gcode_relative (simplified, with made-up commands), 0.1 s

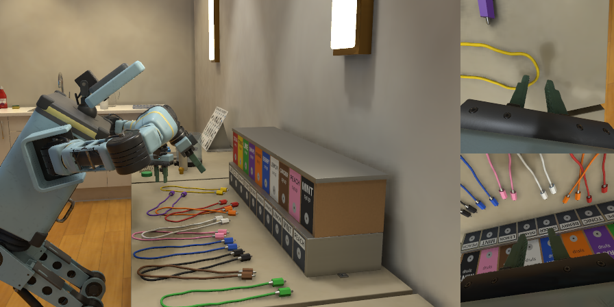R 522 -226 222, 58 0 -82, 0 100 0, 38. L 425 363 41, 0 0 -100, -86 51 0, 30. Base. Camera 296 -1735 557, 21 96 -19, 98 -21 -1

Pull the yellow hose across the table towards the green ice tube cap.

T2 G91 G1 X0.0 Y-0.2 Z-8.2
